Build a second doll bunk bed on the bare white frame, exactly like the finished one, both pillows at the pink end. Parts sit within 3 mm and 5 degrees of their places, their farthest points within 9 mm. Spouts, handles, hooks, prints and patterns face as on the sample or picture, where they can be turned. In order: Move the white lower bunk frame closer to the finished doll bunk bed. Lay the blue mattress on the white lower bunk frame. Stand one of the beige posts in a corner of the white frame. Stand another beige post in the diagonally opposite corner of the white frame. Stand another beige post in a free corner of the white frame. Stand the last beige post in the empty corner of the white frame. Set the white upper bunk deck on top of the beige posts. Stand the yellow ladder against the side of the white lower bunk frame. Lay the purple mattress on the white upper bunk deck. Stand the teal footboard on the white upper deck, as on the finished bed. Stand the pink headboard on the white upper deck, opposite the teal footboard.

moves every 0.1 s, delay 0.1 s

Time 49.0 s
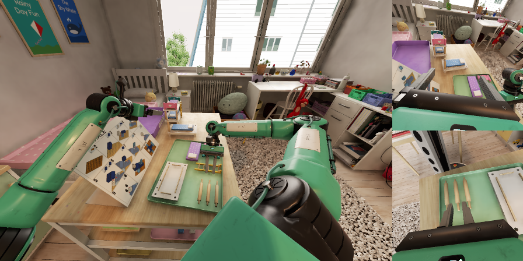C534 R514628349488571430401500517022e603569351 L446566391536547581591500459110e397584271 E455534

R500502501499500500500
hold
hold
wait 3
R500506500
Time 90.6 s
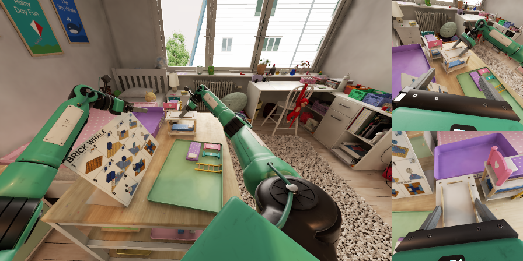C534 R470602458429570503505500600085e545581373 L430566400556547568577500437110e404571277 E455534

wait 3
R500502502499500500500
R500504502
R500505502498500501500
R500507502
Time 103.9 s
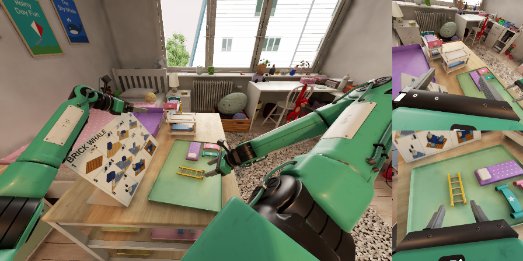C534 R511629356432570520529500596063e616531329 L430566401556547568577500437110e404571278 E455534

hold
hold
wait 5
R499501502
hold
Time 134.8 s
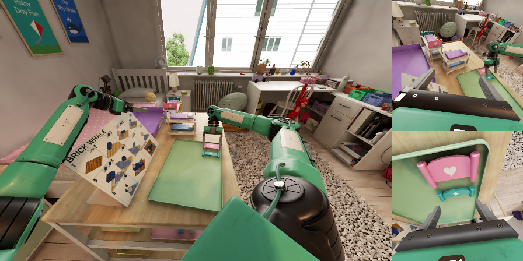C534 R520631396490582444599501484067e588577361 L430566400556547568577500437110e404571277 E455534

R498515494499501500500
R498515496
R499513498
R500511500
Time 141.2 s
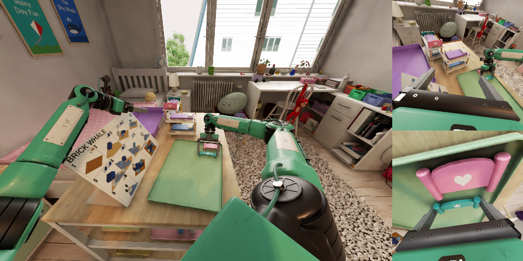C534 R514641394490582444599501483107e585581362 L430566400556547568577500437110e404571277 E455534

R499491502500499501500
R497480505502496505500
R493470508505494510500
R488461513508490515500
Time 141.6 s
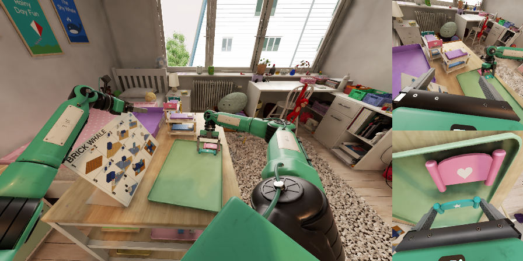C534 R513633396486583446599508488107e586578362 L430566400556547568577500437110e404571277 E455534

R483456517510486520500
R479455521512484522500
R477457524514484523500
R473460528516483522500
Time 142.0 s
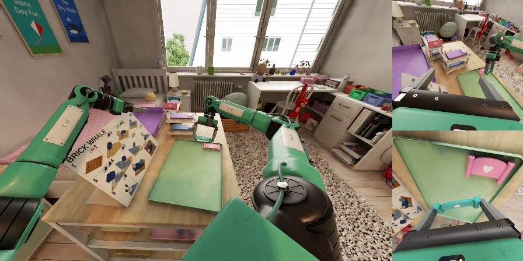C534 R505613404471585457591539514107e585575363 L430566400556547568577500437110e404571277 E455534

R470463531517483521500
R467467533518483521500
R465472535519484520500
R463477537520484520500
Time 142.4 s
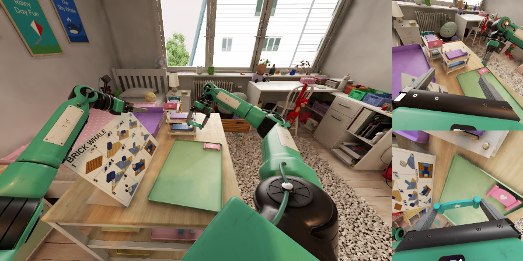C534 R491597418453583471568555548107e576575367 L430566400556547568577500437110e404571277 E455534

R461481539521484519500
R459487541522485518500
R458492541523486517500
R458499542524486516500
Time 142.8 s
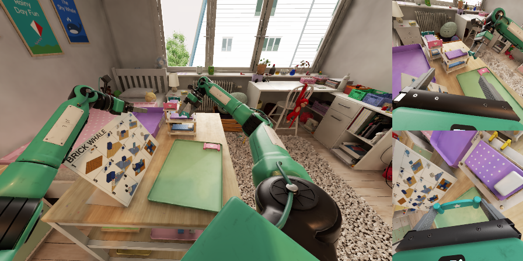C534 R474589434437576484539549578107e560577372 L430566400556547568577500437110e404571277 E455534

R459504542525486515500
R459511542526487514500
R461516540526489514500
R466521534523491512500
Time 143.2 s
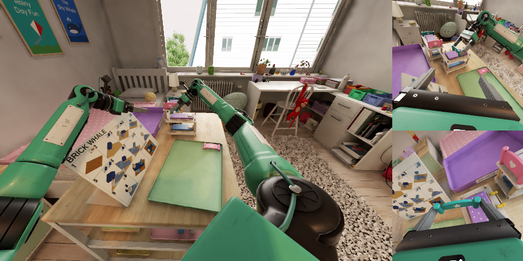C534 R455593452422563498511517598107e542578374 L430566400556547568577500437110e404571277 E455534

R474523528519493509500
R484520519513495505500
R492515511507498503500
hold
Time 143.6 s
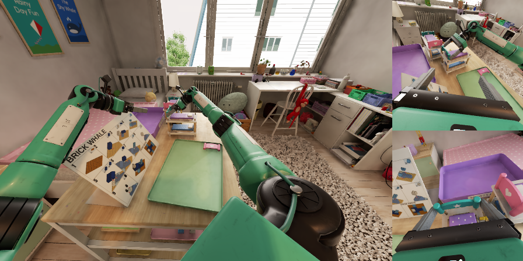C534 R449599458418557503504500600107e531579374 L430566400556547568577500437110e404571277 E455534

hold
R500503503
hold
hold
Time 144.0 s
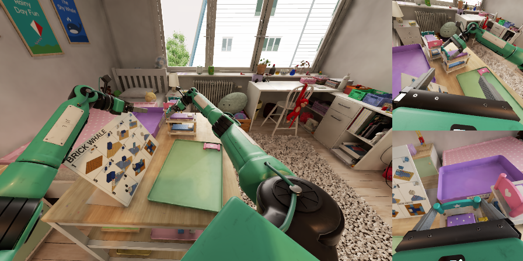C534 R449599459418556503504500600107e531579374 L430566400556547568577500437110e404571277 E455534

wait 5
R499502504
hold
hold
hold
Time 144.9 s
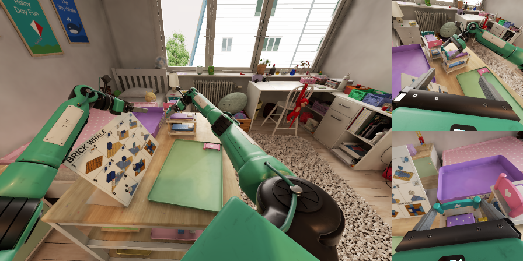C534 R449599459418557503504500600107e531579374 L430566400556547568577500437110e404571277 E455534

R500503503
R500505503
R500507503500500499500
R500509502
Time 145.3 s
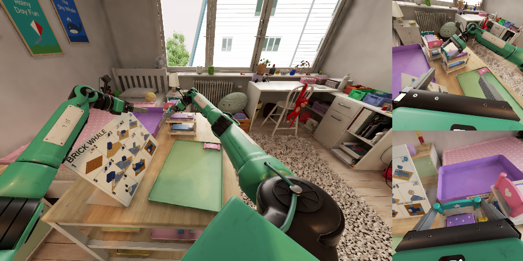C534 R449600459418557503504500600107e530579374 L430566400556547568577500437110e404571277 E455534

R500509502
R500509503
R499508503
R499508503
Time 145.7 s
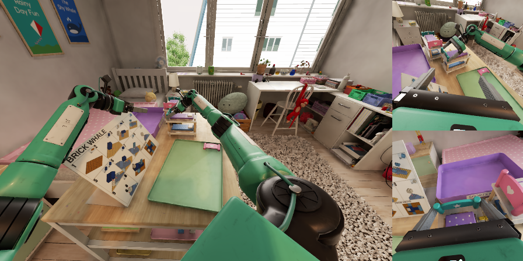C534 R449602459418557503504500600107e530580374 L430566400556547568577500437110e404571277 E455534

hold
hold
R500505503
hold
hold
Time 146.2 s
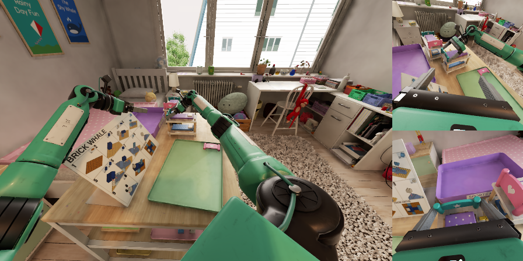C534 R449603459418557503504501600107e530580373 L430566400556547568577500437110e404571277 E455534

R500506503
R500508503
R500512503
R500514503
R500514503
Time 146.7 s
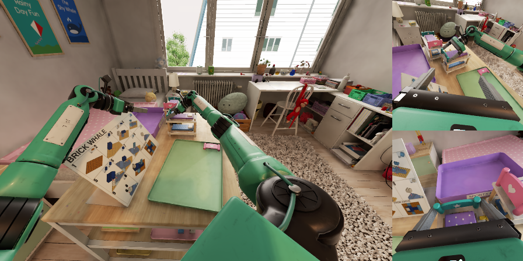C534 R449605459417556503504500600107e530581374 L430566400556547568577500437110e404571277 E455534

R500512503
hold
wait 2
R500507504
R500504504500500498510
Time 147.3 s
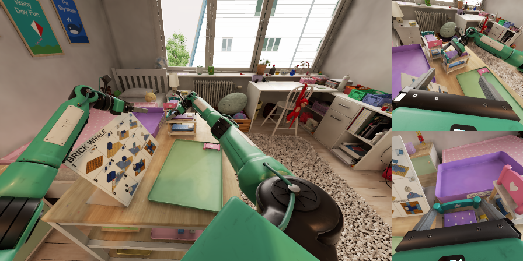C534 R448605459417556503504500600107e530582374 L430566401556547568577500437110e404571278 E455534

hold
R500503503
hold
hold
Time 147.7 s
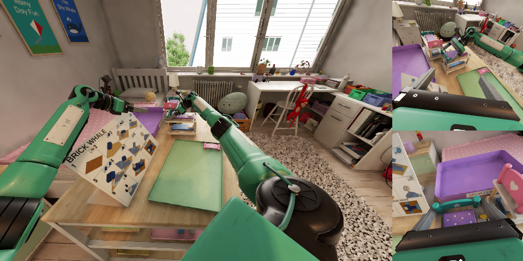C534 R449605459418557503504500600110e530582373 L430566400556547568577500437110e404571277 E455534

hold
hold
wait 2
R504499503
R508496502
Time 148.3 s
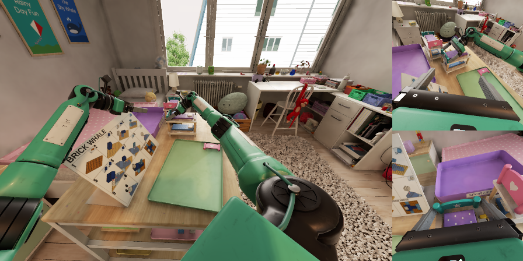C534 R449605459418557503504500600110e531581373 L430566400556547568577500437110e404571277 E455534

R515491501498501500500
R520485500495502498500
R525477495489504495500
R528472490483507492500
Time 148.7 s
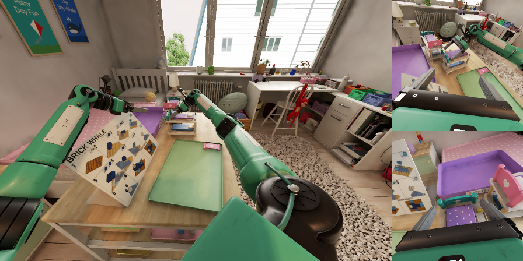C534 R456599458419559502507505600110e539579374 L430566400556547568577500437110e404571277 E455534

R533470484478510490500
R536472480475512488500
R540478477474513486500
R543486475474514485500
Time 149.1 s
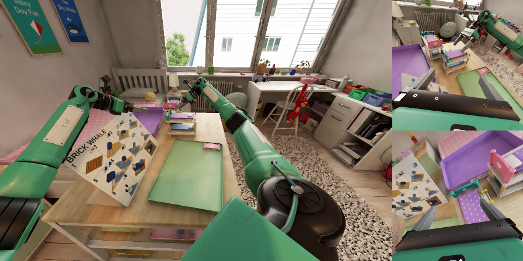C534 R471586449429570492525535590110e550572374 L430566400556547568577500437110e404571277 E455534

R545495474475515484500
R546503473476515483500
R545512473477515483500
R543520474477516482500
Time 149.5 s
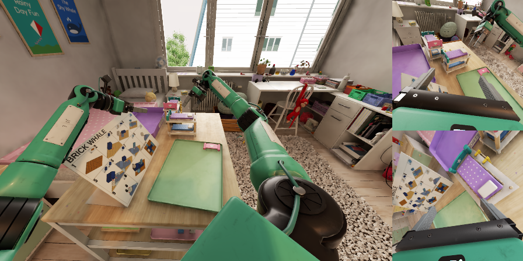C534 R492585436446581478557555561110e564571372 L430566400556547568577500437110e404571277 E455534

R541528476478516481500
R538533477480516480500
R535539479481516479500
R531542482482517479500
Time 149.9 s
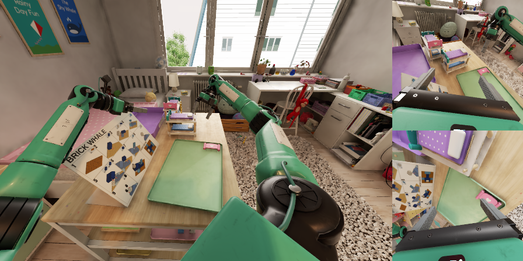C534 R507596426462585465581549532110e574573368 L430566400556547568577500437110e404571277 E455534

R527546485483517478500
R525548486484517477500
R521548488486516477500
R517546491488514479500
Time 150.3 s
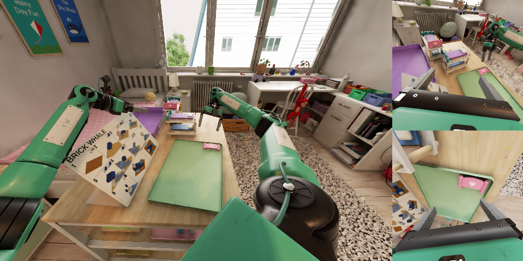C534 R519618418481584450598519495110e576577366 L430566400556547568577500437110e404571277 E455534

R511536494491511484500
R507524497494507489500
R504512500497503494500
R501505501
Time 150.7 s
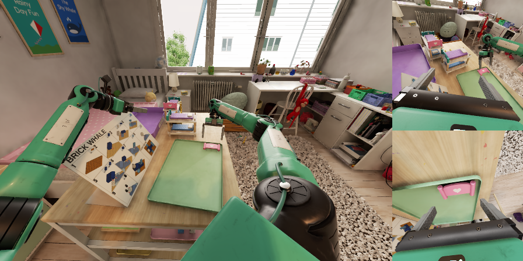C534 R523628415489582443599501483110e574580367 L430566400556547568577500437110e404571277 E455534

hold
hold
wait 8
R500502501
hold
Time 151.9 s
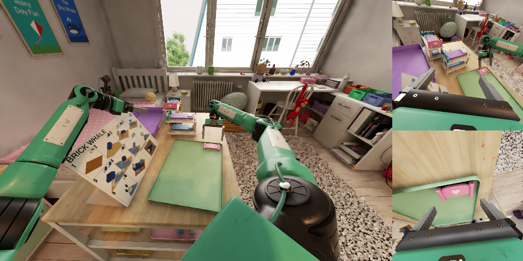C534 R523628415490582443599500483110e574580367 L430566400556547568577500437110e404571277 E455534

hold
hold
R500504501500500500460
R499506499500500500460
R499509496500500500460
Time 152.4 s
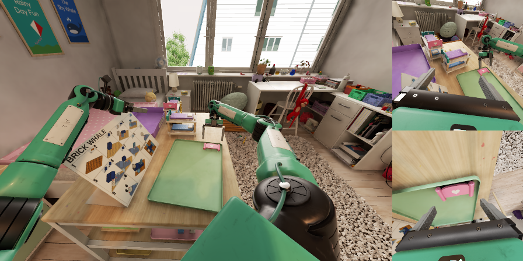C534 R523629415490582443599500483092e574581367 L430566400556547568577500437110e404571277 E455534

R498512494500500500465
R498514494e511498495
R498514494e510497496
R499513495
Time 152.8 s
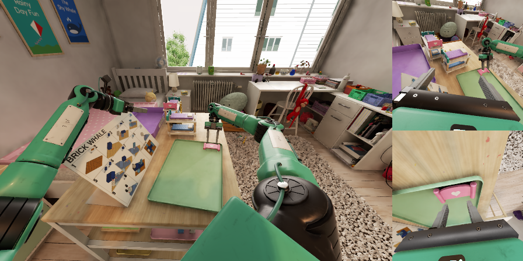C534 R522633412490582443599500483046e577581366 L430566400556547568577500437110e404571277 E455534

R499513497
R499512500
R500510501
R500508501
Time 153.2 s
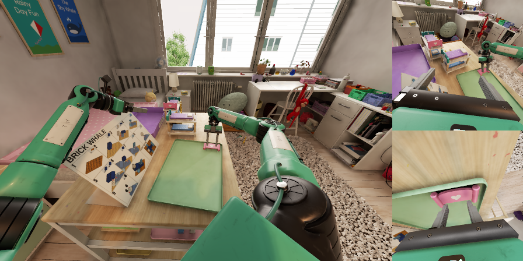C534 R522638410490582443599500483046e577582365 L430566400556547568577500437110e404571277 E455534

R500506502
R500505502
hold
hold
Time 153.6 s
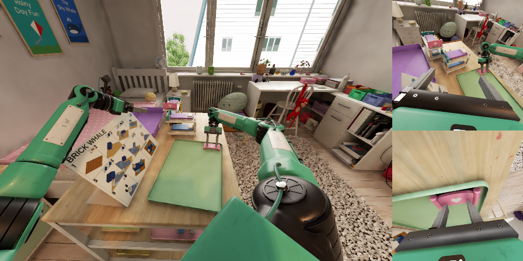C534 R522639410490582443599501483046e577582365 L430566400556547568577500437110e404571277 E455534

R499504502
R498504502
R495505502
R493505502
R493505503
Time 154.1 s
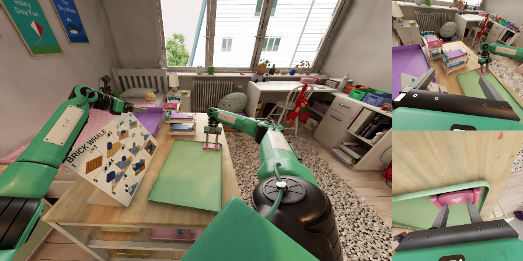C534 R520639411490582443598501483046e576583366 L430566400556547568577500437110e404571277 E455534

R493504503
R494504502
R495503502
R498501502
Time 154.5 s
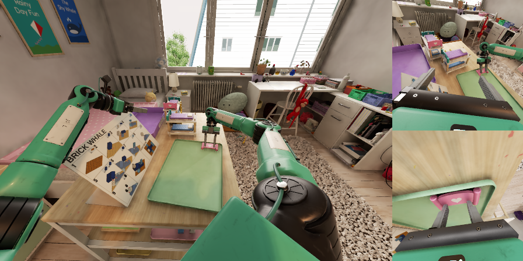C534 R518639411490582443599500483046e574583367 L430566400556547568577500437110e404571277 E455534

R499497502500500500540
R500491504500500500540
R501487507500500500540
R502485511500500500540
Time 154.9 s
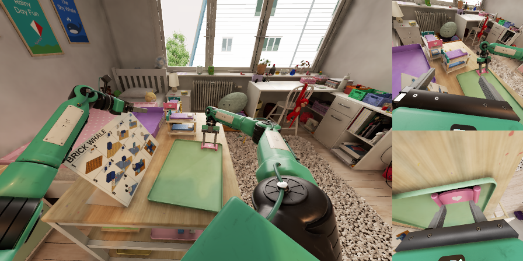C534 R518635412490582443599500483087e574582367 L430566400556547568577500437110e404571277 E455534

R502485513500500500523
R501488512
R501493509
R500498505
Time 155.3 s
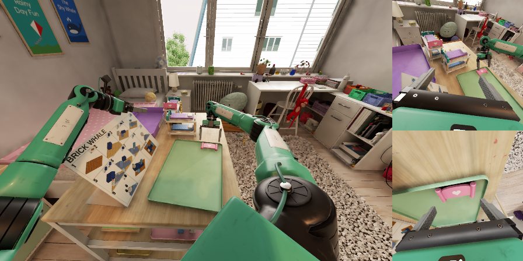C534 R519629416490582444599501483110e571580368 L430566400556547568577500437110e404571277 E455534

hold
hold
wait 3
R500506501
R500511500
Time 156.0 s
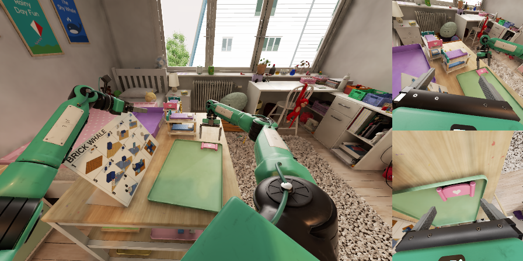C534 R519629416490582444599501483110e571580368 L430566400556547568577500437110e404571277 E455534

R500517498
R500521497
R500520497499501500500
R500517498
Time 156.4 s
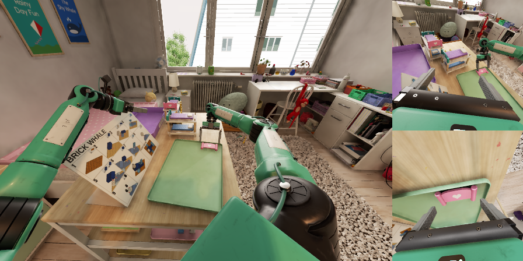C534 R519635415490582443599500483110e571583367 L430566400556547568577500437110e404571277 E455534

R500514500500500500500
R500511501
R500509501
R500507501
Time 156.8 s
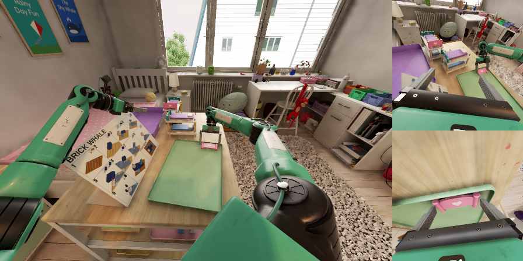C534 R518640414490582443598500482110e571584367 L430566400556547568577500437110e404571277 E455534

R500505501
hold
R500503502500500500460
R500503502500500500460
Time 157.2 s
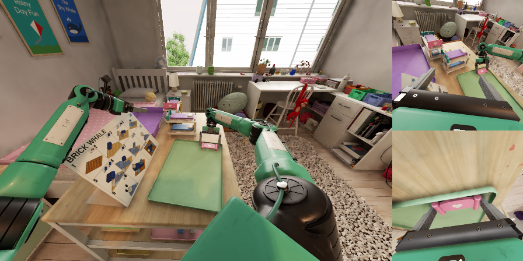C534 R518641414490582443598500482110e571584367 L430566400556547568577500437110e404571277 E455534

R500502502500500500490
R500502501500500500490
R500502501500500500490
hold
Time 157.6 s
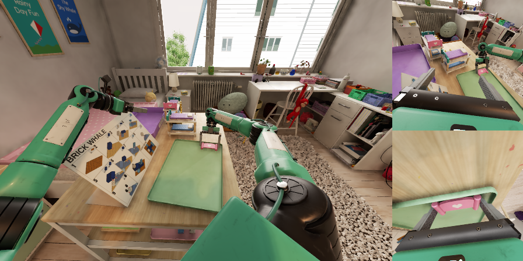C534 R518641413490582444598500482107e572584367 L430566400556547568577500437110e404571277 E455534

hold
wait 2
R500498502
R500492502500499501500
R499484504502497505500
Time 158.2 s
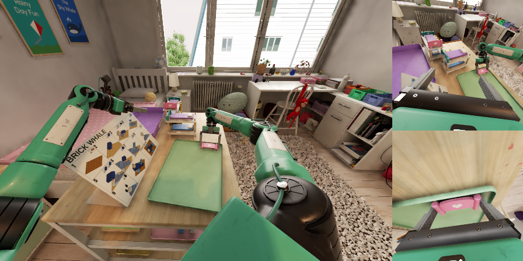C534 R519638414489582444599502484107e572584367 L430566400556547568577500437110e404571277 E455534

R497477506505494510500
R496471508508490516500
R496468510511486520500
R494468512513484522500
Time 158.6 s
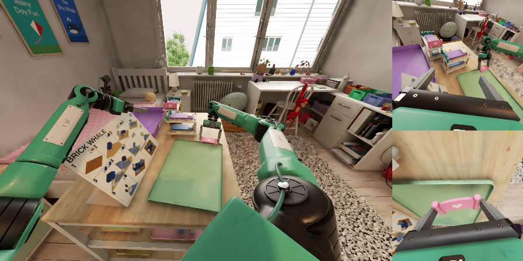C534 R517627416479585451597523499107e578579365 L430566400556547568577500437110e404571277 E455534

R493469514514483523500
R492469516516483523500
R491470517517483522500
R490471519518483520500
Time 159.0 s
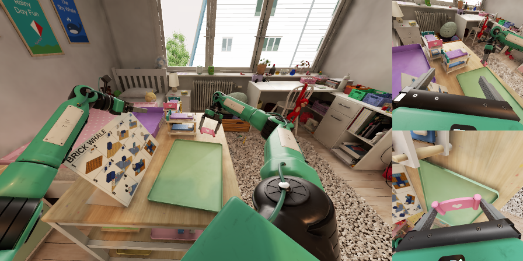C534 R514612422461585464581550531107e583576364 L430566400556547568577500437110e404571277 E455534

R489473521518484519500
R489475523519484519500
R488478525521484519500
R486481528522484518500
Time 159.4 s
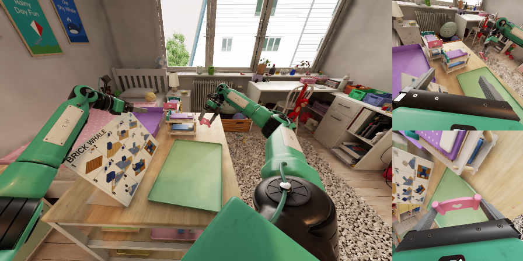C534 R509600431445580477554555564107e582575364 L430566400556547568577500437110e404571277 E455534

R485483530523485517500
R484487531524486516500
R483491533525486515500
R483497534525487514500
